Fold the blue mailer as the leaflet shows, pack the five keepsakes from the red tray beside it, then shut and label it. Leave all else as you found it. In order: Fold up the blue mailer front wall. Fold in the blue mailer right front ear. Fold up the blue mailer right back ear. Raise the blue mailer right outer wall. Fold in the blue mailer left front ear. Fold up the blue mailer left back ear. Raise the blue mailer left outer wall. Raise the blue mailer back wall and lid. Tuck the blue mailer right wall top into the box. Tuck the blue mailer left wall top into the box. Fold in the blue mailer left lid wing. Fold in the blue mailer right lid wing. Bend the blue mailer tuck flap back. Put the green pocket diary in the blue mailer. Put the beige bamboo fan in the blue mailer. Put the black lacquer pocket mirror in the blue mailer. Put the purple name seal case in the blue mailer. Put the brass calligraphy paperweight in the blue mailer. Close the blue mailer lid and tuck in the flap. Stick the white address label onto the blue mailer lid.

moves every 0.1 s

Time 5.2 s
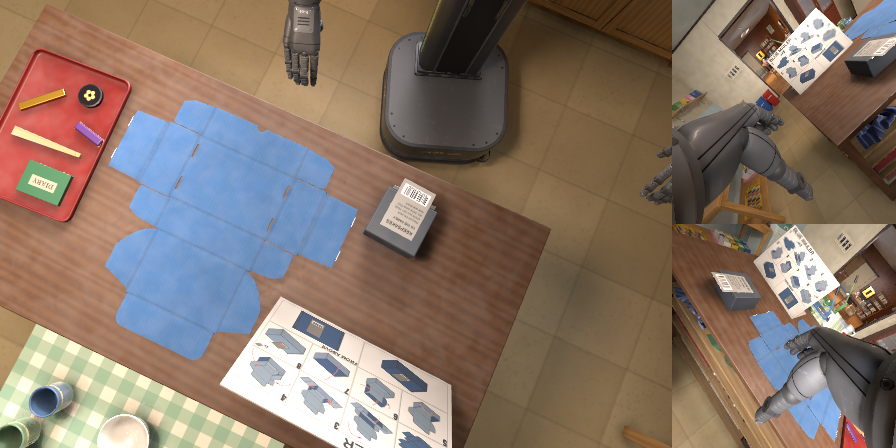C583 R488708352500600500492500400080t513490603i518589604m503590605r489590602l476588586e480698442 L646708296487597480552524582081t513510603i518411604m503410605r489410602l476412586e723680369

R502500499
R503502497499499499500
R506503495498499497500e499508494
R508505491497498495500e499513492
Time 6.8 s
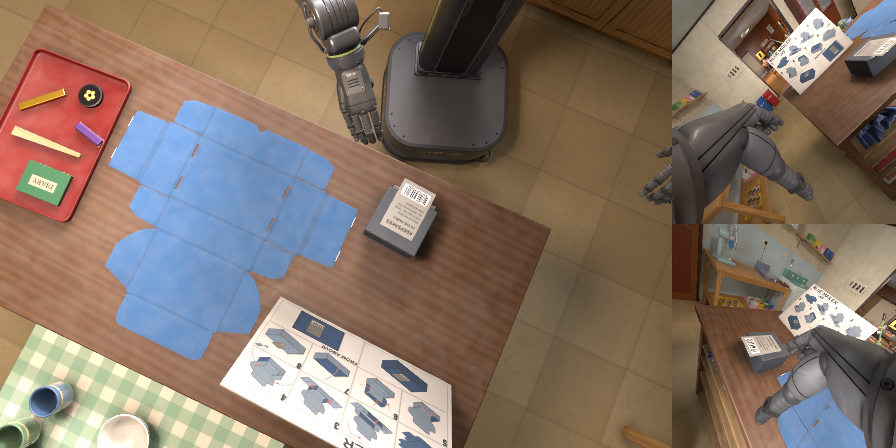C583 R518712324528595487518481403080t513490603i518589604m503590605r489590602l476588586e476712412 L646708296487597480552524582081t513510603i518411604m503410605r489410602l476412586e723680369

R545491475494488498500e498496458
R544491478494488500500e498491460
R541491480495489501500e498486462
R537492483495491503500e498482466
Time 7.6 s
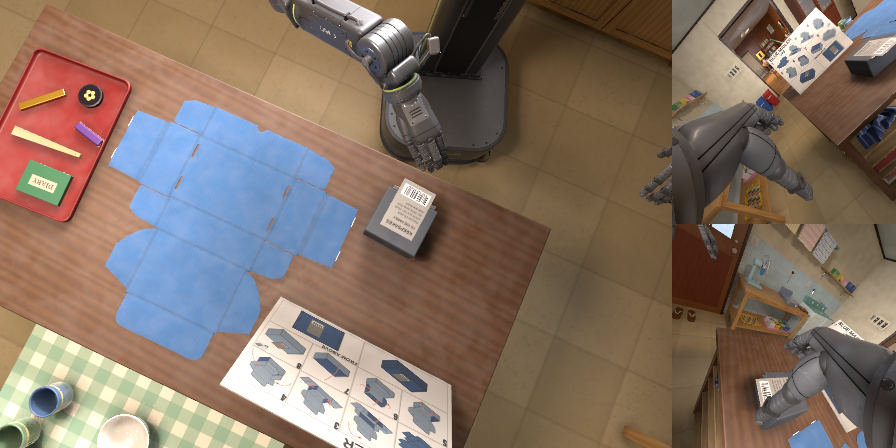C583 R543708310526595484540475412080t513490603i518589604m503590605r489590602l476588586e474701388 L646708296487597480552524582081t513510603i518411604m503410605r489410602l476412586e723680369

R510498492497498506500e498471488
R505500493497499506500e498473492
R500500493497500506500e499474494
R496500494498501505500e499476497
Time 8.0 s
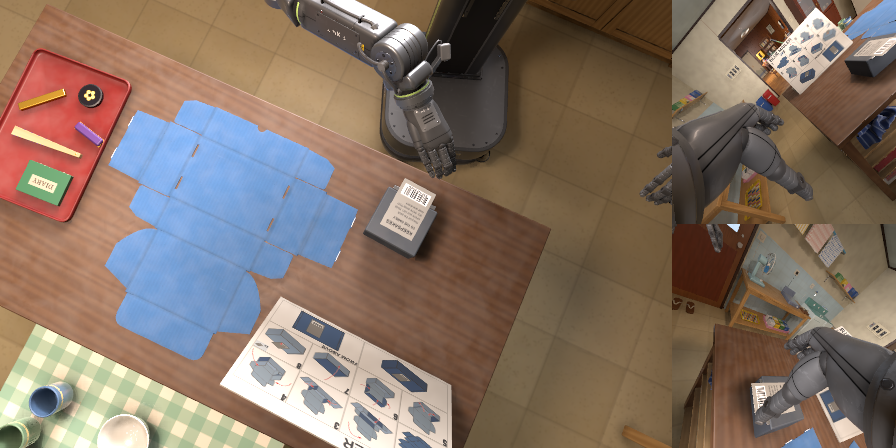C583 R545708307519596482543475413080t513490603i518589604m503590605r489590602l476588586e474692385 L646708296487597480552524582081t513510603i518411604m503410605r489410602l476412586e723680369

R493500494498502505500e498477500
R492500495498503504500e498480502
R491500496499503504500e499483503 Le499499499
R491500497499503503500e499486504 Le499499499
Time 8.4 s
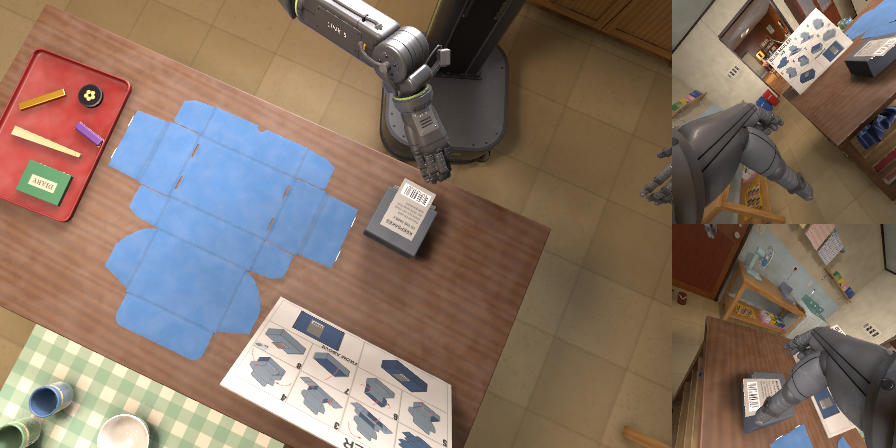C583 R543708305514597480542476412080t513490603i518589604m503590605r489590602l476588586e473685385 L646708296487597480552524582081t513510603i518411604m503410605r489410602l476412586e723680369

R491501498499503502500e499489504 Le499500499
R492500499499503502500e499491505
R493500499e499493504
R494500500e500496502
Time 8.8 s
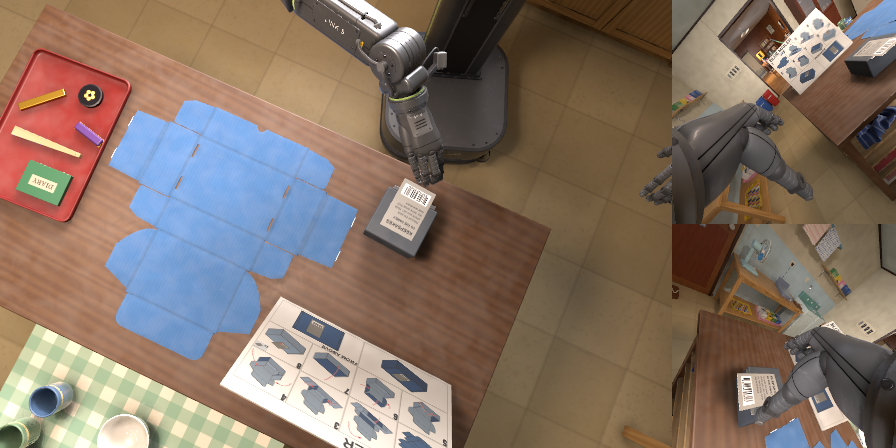C583 R540708304511597478540476411080t513490603i518589604m503590605r489590602l476588586e473681387 L646708296487597480552524582081t513510603i518411604m503410605r489410602l476412586e723680369

R496500500499501501500e500496502
hold
hold
R500499501500500500500
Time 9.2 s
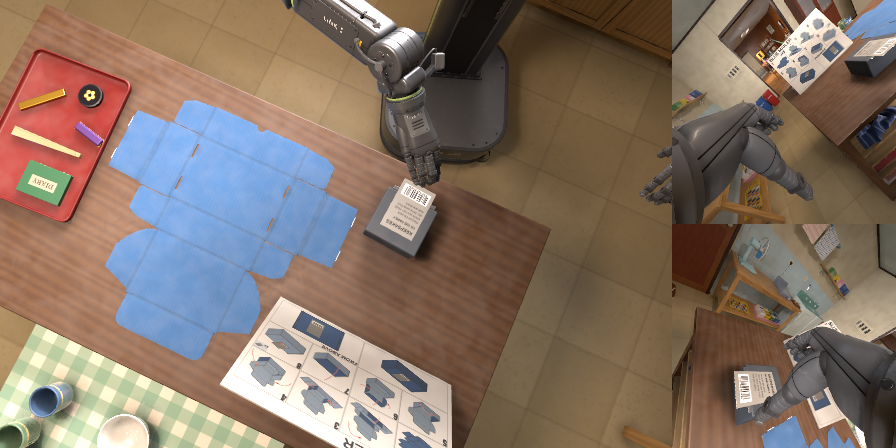C583 R539708304510597478539476411080t513490603i518589604m503590605r489590602l476588586e473680388 L646708296487597480552524582081t513510603i518411604m503410605r489410602l476412586e723681369

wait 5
R500499502
hold
hold
hold
hold
B501495498
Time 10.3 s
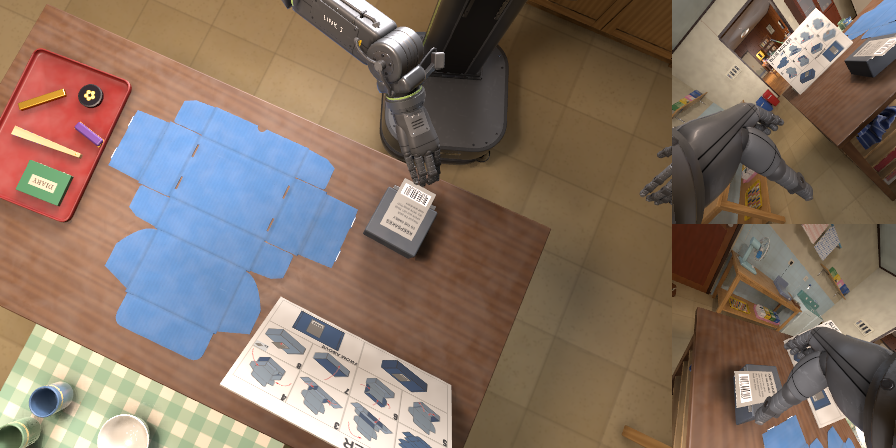C583 R538708304510597478539476411080t513490603i518589604m503590605r489590602l476588586e472680388 L646708296487597480552524582081t513510603i518411604m503410605r489410602l476412586e723681369

B503487495
R498500501 B506478491
B508470487
B509462484
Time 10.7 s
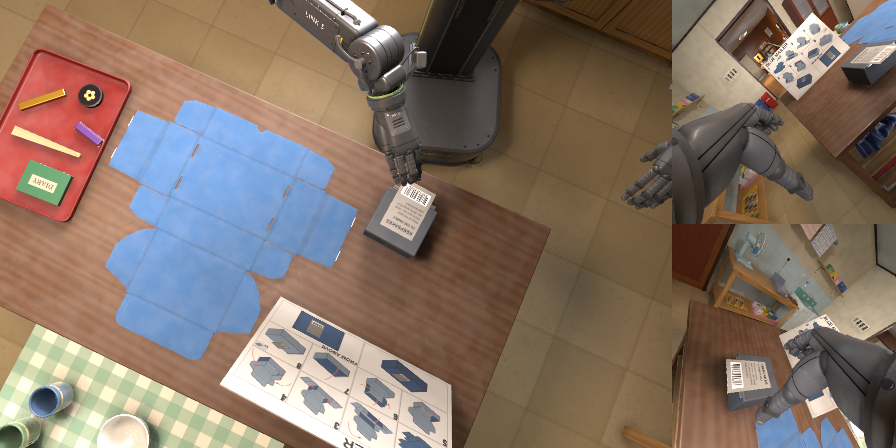C583 R527708304509597478537476410080t513490603i518589604m503590605r489590602l476588586e463680390 L635708293486597480554524581081t513510603i518411604m503410605r489410602l476412586e713680364

B510455481
B512449478
B514443476
B515439474
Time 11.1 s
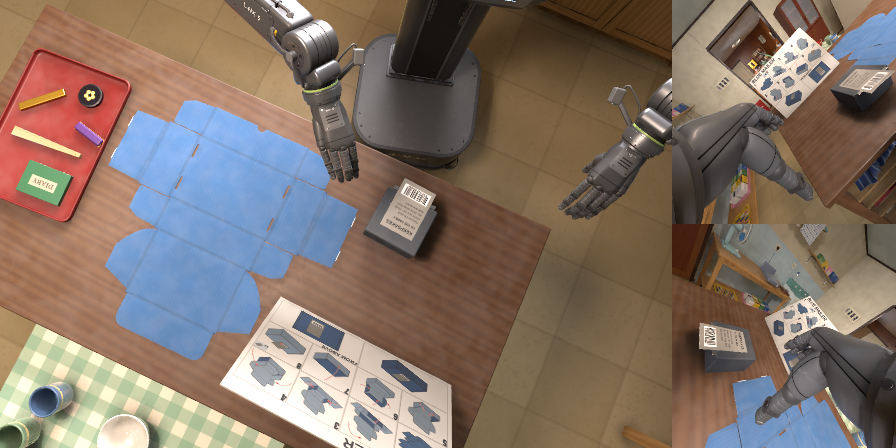C583 R498708306508597477531476408080t513490603i518589604m503590605r489590602l476588586e440680395 L605708288485597481559524577081t513510603i518411604m503410605r489410602l476412586e688680354

B515435472
B515432471
B516431471
B516431471
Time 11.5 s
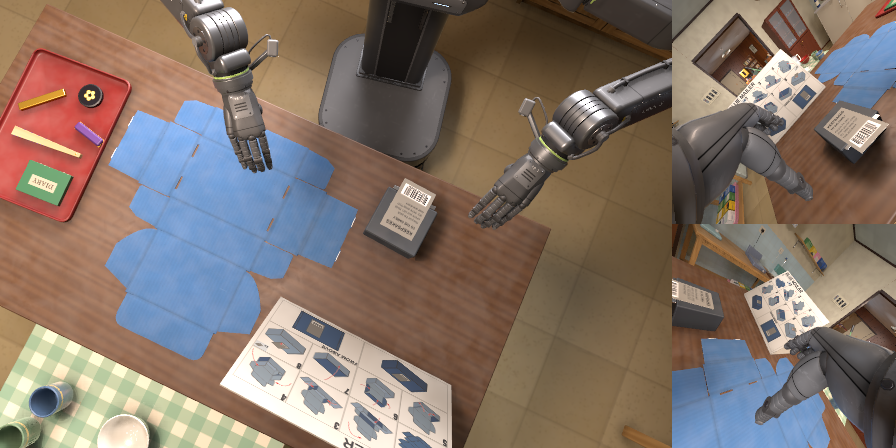C583 R464708310506597477524476406080t513490603i518589604m503590605r489590602l476588586e409680405 L569708285484597482564524572081t513510603i518411604m503410605r489410602l476412586e653681343

B516432471
B515434472
B515437473
B514441475
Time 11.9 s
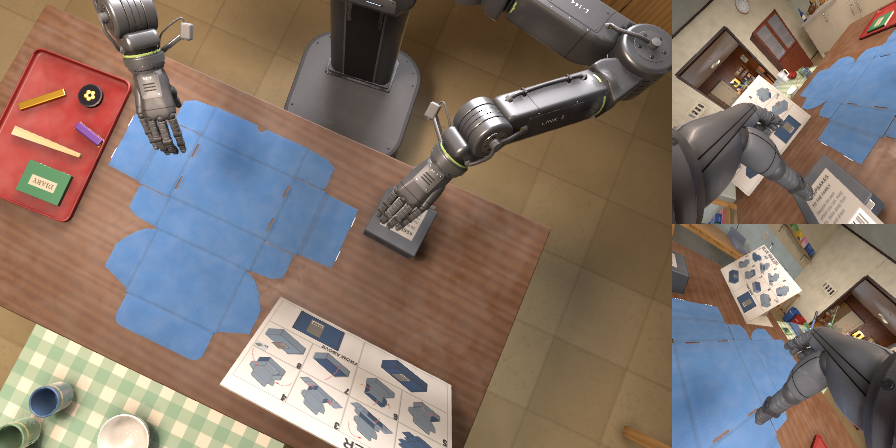C583 R421708320504597476515476404080t513490603i518589604m503590605r489590602l476588586e379680417 L523708284482597484571524566081t513510603i518411604m503410605r489410602l476412586e617681335

B513446477
B511452480
B510459483
B508467486
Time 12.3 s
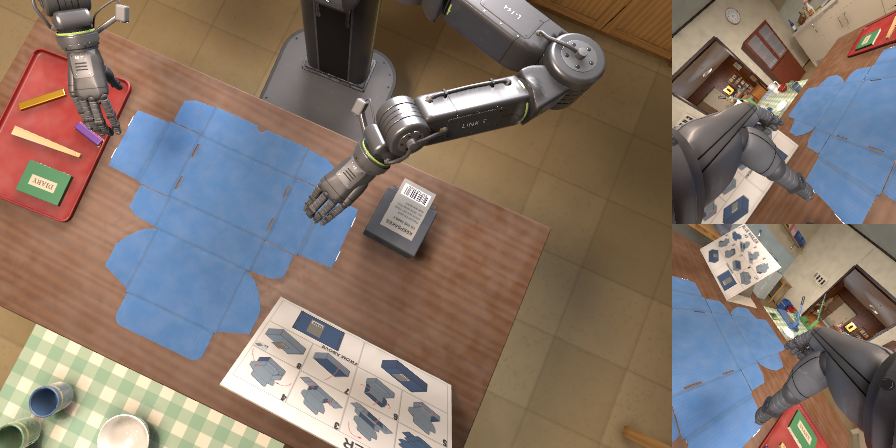C583 R394709328503597476509476403080t513490603i518589604m503590605r489590602l476588586e358680428 L493708286481597485575524561081t513510603i518411604m503410605r489410602l476412586e591681331

B506475489
B504483492
B502491496
hold
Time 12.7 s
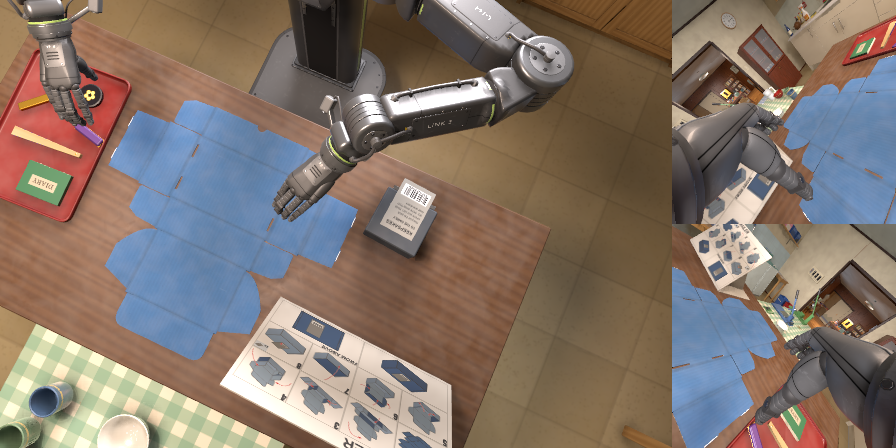C583 R384708332502597476507476403080t513490603i518589604m503590605r489590602l476588586e350680433 L482708288481597485577524560081t513510603i518411604m503410605r489410602l476412586e580681330

hold
hold
hold
hold
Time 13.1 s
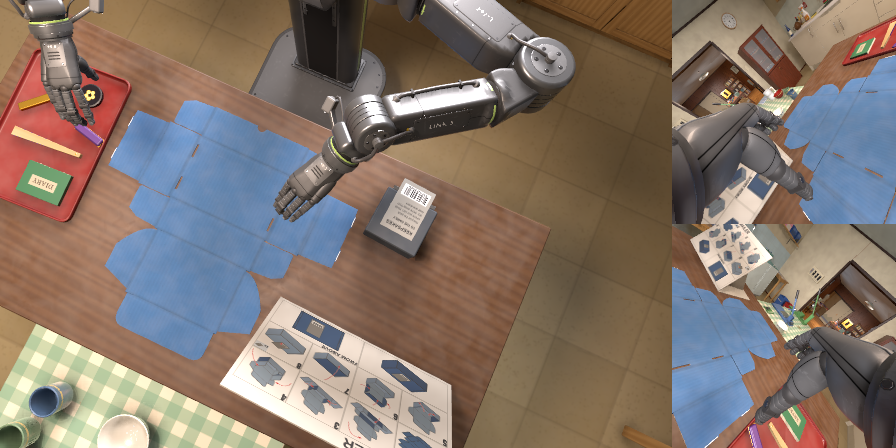C583 R384708331502597476507476403080t513490603i518589604m503590605r489590602l476588586e350680433 L483708287481597485577524560081t513510603i518411604m503410605r489410602l476412586e580681330

hold
Ri499500500m500492500r500497501
Ri497500500m500471494r500480500l501490505
Ri496500500m501453476r501451484l504464503
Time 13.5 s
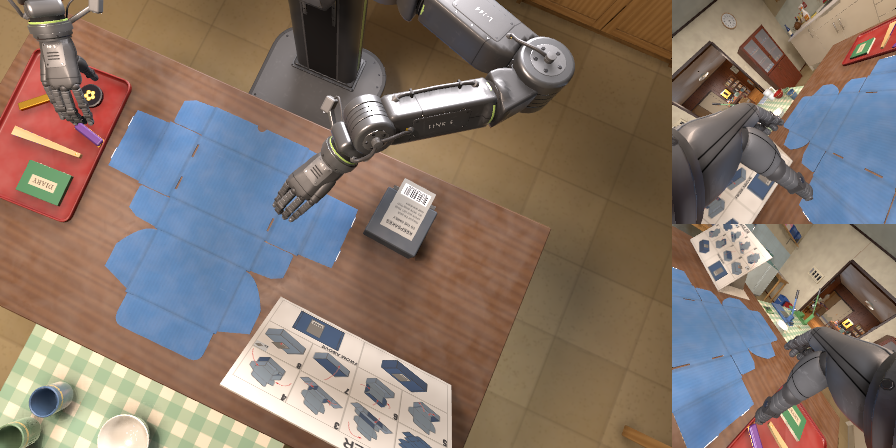C583 R384708331502597476507476403080t513490603i517589604m503585605r489588603l476588586e350680433 L482708287481597485577524560081t513510603i518411604m503410605r489410602l476412586e580681330

Ri496500500m502458464r502449462l506447484
Rm502477467r502467457l505457462
Rm501493482r501490469l502481463
Rm500498493l500498478
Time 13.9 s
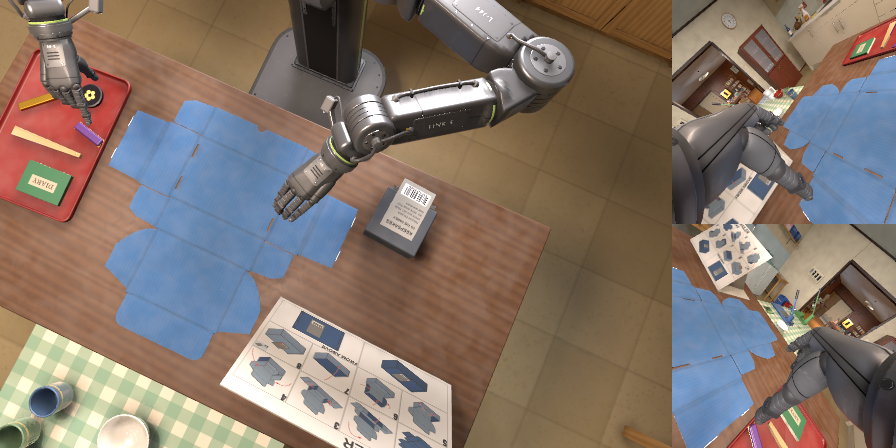C583 R384708331502597476507476403060t513489603i513588604m505537567r491533560l482532558e350680433 L482708287481597485577524560081t513510603i518411604m503410605r489410602l476412586e580681330

Rm500499495r500500496l500500495
R506503500t500503501i500496501r500501498l500501497 L497503501500502499500
R523514497502498500500t500508501i500491498 L488514502501508497500
R541526494504497500500t500511497i500488492 L478525503501515495500
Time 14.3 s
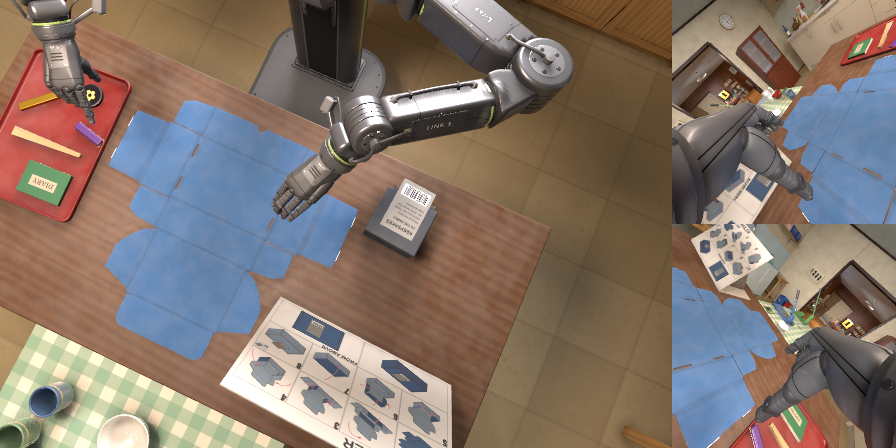C583 R386710331502597476507476403054t513492604i513583606m505536562r491534556l482533550e350680431 L481710288482597486579523557081t513510603i518411604m503410605r489410602l476412586e579681329

R553534492505496501500t500511492i500490489 L472533502502519494500
R557536491505496501500t500511487i500491488 L470536502502520494500
R559536491504496501500t500510489i500497494 L470536503502521494500
R559536492504496500500t499505493i500497496e509510442 L470535504501521494500
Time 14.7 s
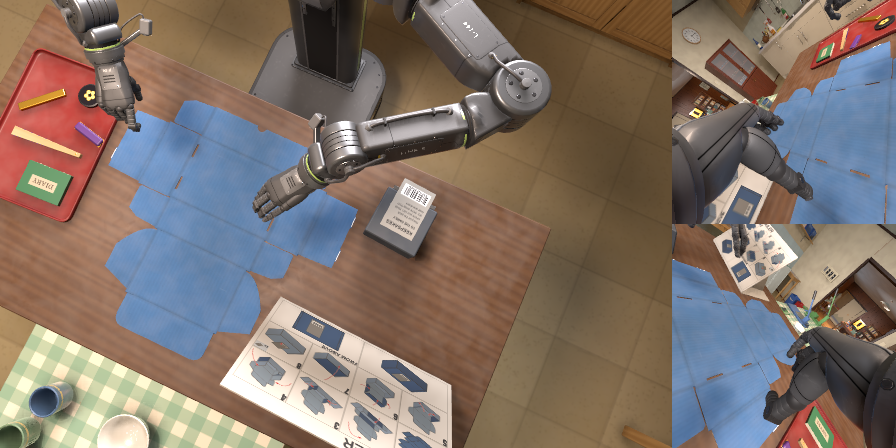C583 R405722328502598483512482402032t513508593i513569593m505536562r491534555l482533550e350683415 L471722288486599492591515538081t513510603i518411604m503410605r489410602l476412586e571683321

R558536493504496500500t500503498i500500499e513512442 L470535504501521494500
R557537496504496500500t500507500i501491497m500500499r500500499l501500499e517518444 L469535504501521494500
R554538501504496500500t500501500i500499500m500501500r500499500l501500500e519523450 L469535504502521494500
R550541509503497500500 L469536504502520494500
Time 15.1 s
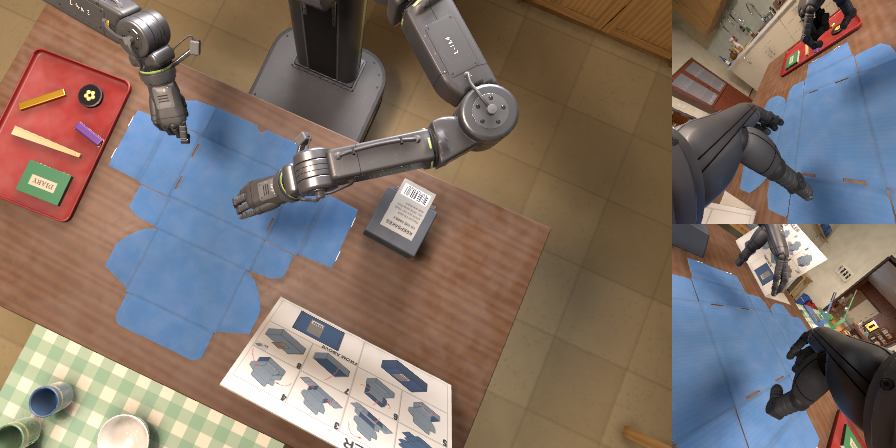C583 R424735326502599488516488402024t513513591i514564590m505536562r491534555l482533549e356688396 L461734289493600497599508514081t513510603i518411604m503410605r489410602l476412586e558686313

R544542517502498500500m500500501r500500501 L470540504501520494500
R539543524 L472543504501518495500e458519486
R535542529 L479547504500514496500e466520491
R530541529 L486546503500509498500e474520495
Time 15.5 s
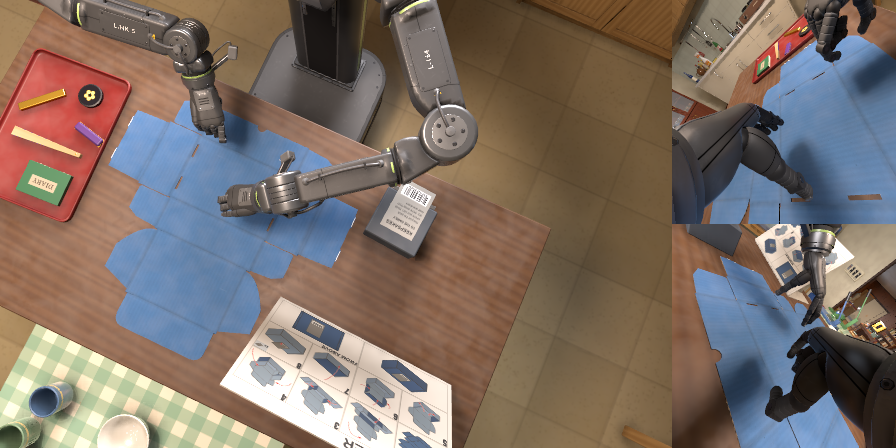C583 R438750333502599490518490402028t513511591i513567591m505537563r491534556l482533550e362700386 L451748290499600500600501493081t513510603i518411604m503410605r489410602l476412586e545693308

R523538523 L494537502
R514532515 L498525501
R507523507 L500515501
R502514503 L500510501
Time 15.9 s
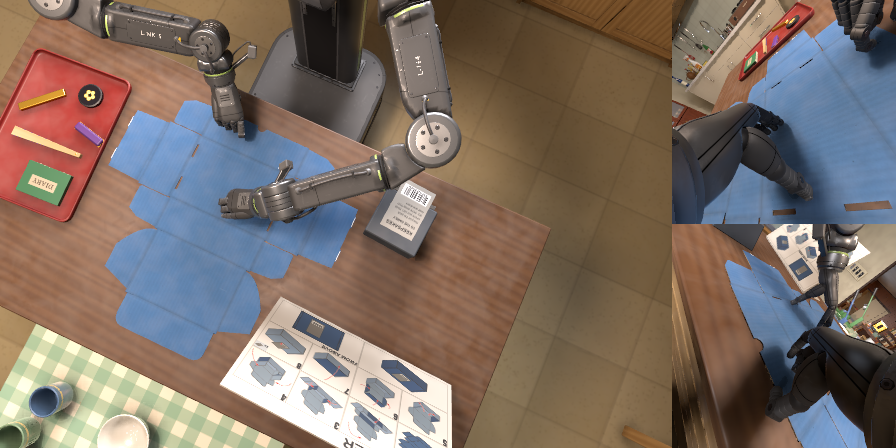C583 R444761339502599490518490402028t513511591i513567591m505537563r491534556l482533550e366710386 L450759291500600500599500489081t513510603i518411604m503410605r489410602l476412586e541697308

R501507501 L500508501
R500503501 L501509501500500499500
L501509501
hold
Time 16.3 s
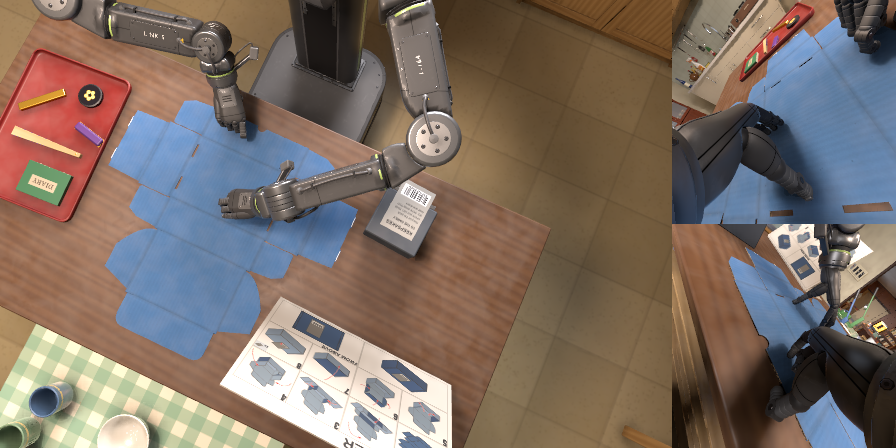C583 R445763339502599490518489402028t512511591i513567591m505537563r491534556l482533550e366711386 L450760291498600499599502489081t513511603i518411604m503410604r489410602l476412586e541698308

Lm500500502
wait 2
R498501499
R497501497
R496501496 Lm500499502
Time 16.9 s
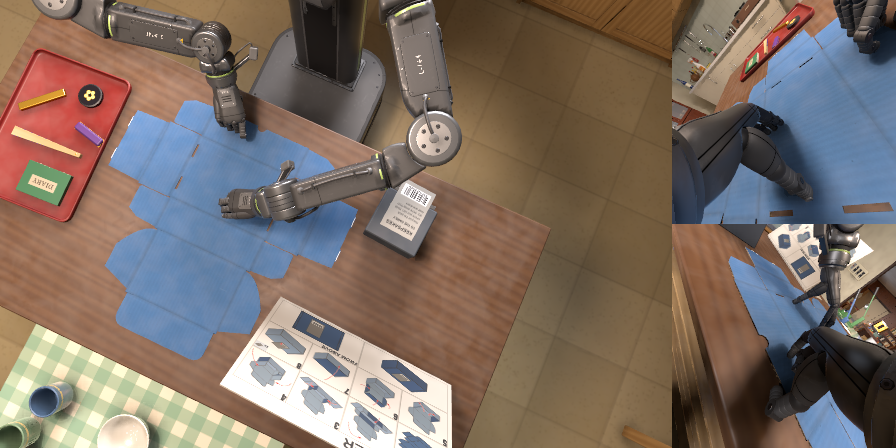C583 R444763339502599490518490402028t513511591i513567591m505537563r491534556l482533550e366711386 L450760291497600499599503489081t513511603i518411604m503410604r489410602l476412586e542699308

R496501495
R496501495t499499499
R496501495 Lm500499502
R497501495 Lt500499500
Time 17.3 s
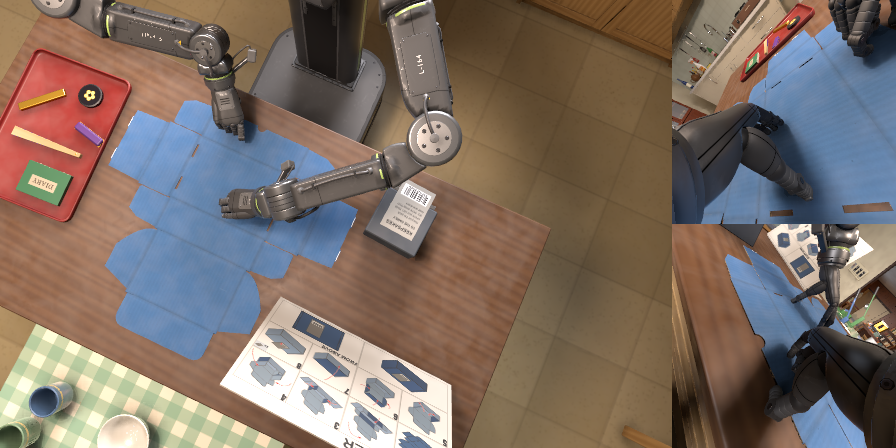C583 R443763337502599490518490402028t513511590i513567591m505537563r491534556l482533550e366710386 L450760291497600499599503489081t513511603i518411604m503410605r489410602l476412586e542699308

R497501495499500500500 Lm500499502
R497500496497500502500e500498498
R498499498494500503500
R498499499491500504500
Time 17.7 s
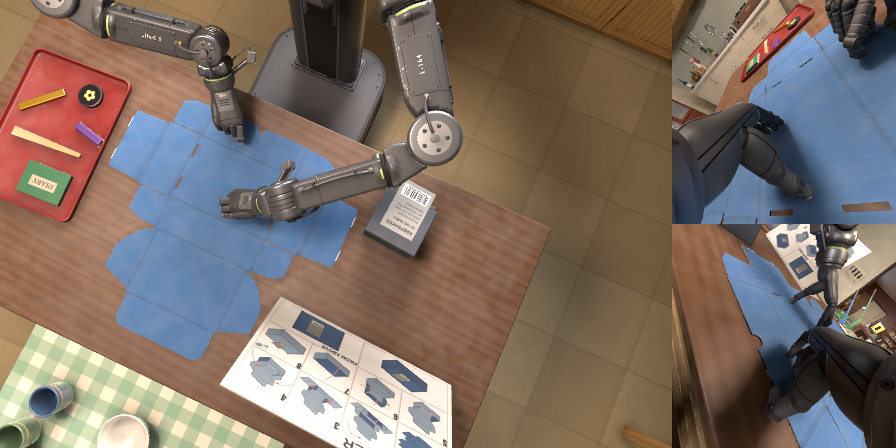C583 R443763336500599487518487402029t514510591i513567591m505537563r491534556l482533550e366710386 L450760291497600499599503489081t513511603i518411604m503410605r489410602l476412586e542699308

R499498499490500504500
R499497500487500506500t498501499
R499497500484500507500 Lt501499500
R500496501481500508500
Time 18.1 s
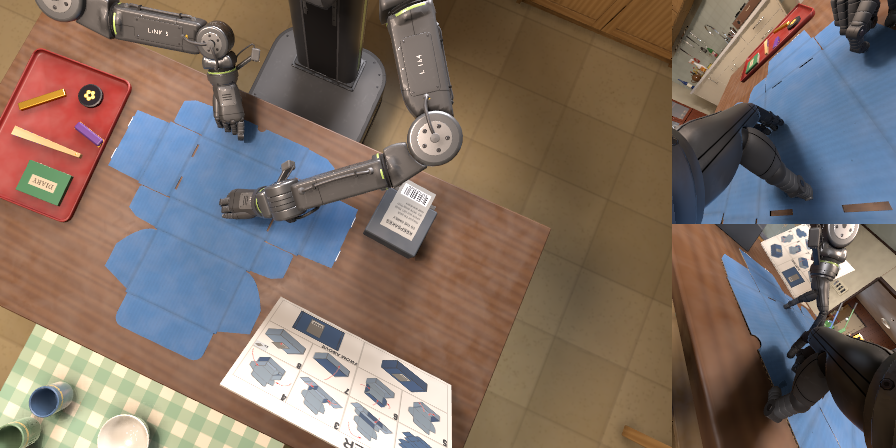C583 R443762336494596474519475405029t514510591i513567591m505537563r491534556l482533550e367713386 L450760291497600499599503489081t513511603i518411604m503409605r489410602l476412586e542699308

R500495501481500508500e506525512
R500495501480500508500t497502499e507536525
R500495501481500508500e508538530 Lt501498501m500502502
R498493500486500507500e506528525 Lt501497501m500503502
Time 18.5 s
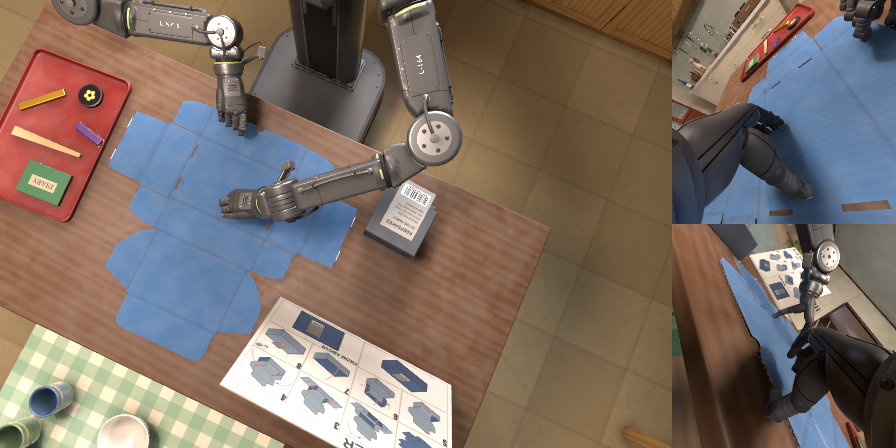C583 R443760337486587454523457412029t513510591i513567591m505536563r491534556l482533550e369724393 L450760291497600499599503489081t513511603i518411604m503407605r489410602l476412586e542699308

R498491498491500504500t498502499e503515515 Lt501496501m500505502
R497487496494500503500e501508509 Lt501495501m501506501
R497483494495500502500t498502499e500505507 Lm501507501
R496479491e500503506 Lm501508502
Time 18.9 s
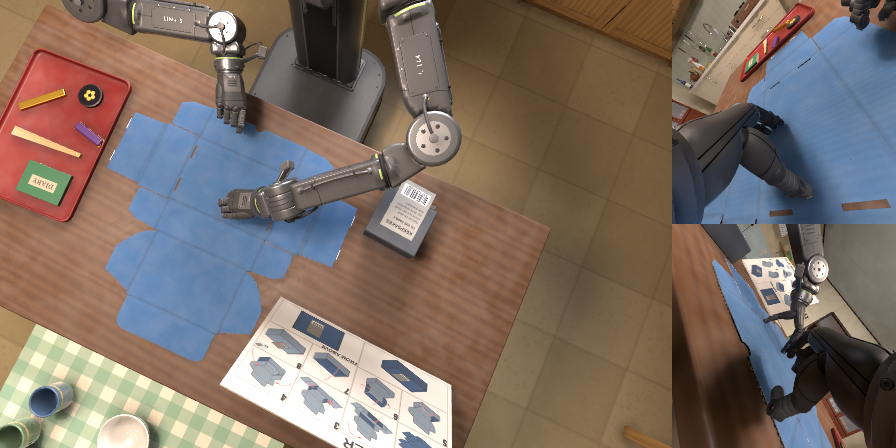C583 R442756335482582446525451417027t511512590i513567591m505536563r491534556l482533550e370728397 L450760291498600499599502489081t513510603i518411604m503406605r489410602l476412586e541699308

R495476489498500501500t501499500e500502505 Lt501496500m501509502
R492475484e499500503 Lm501510502
R490476480501500499500e498498500 Lt500497500m501511502
R488480476503500498500 Lt500496501
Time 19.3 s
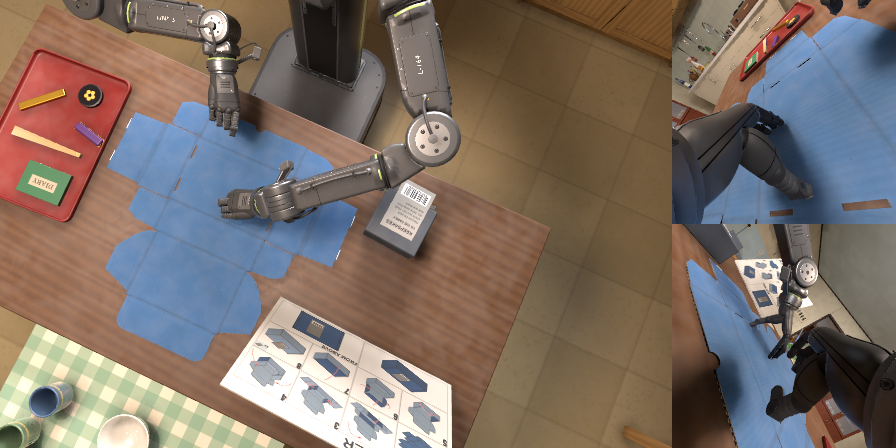C583 R440748330482582445525450417028t512512590i513567591m505536563r491534556l482533550e370728398 L450760290498600499599502489081t513510602i518411604m503406604r489410602l476412586e541698308

R487483473505500498500 Lm501512503
R486488470506500497500 Lm501513503
R486493469508500496500
R486499469509500495500 Lm501514503
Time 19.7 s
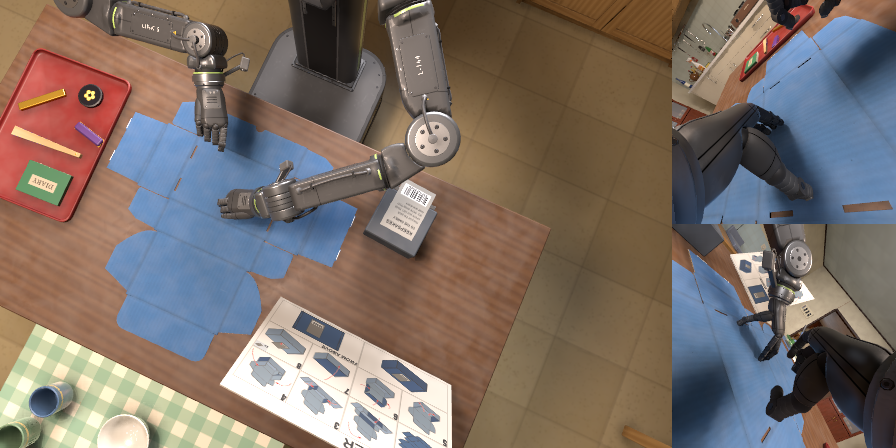C583 R436743321484586451523455414028t512512590i513567591m505536563r491534556l482533550e368723394 L449760291498600499599502489081t513511602i518411604m503407604r489410602l476412586e541698308

R486505470511500495500 Lm502515503
R487510472511500495500
R489513475511500494500 Lt500495501m502516503
R491514480510500495500e500491491 Lm502517504
